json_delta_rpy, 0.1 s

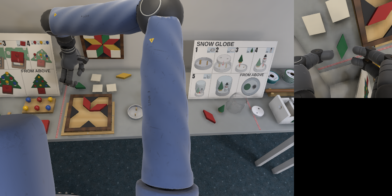R 680 293 61, -5 0 -100, -100 8 5, 41, tips 0 -32 158, 15 31 160, -15 31 160. Base. Camera 78 -155 859, 59 8 -80, 23 -97 7

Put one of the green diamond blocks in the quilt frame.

{"arm": {"position": {"x": 0.0, "y": 0.4, "z": -9.4}}}
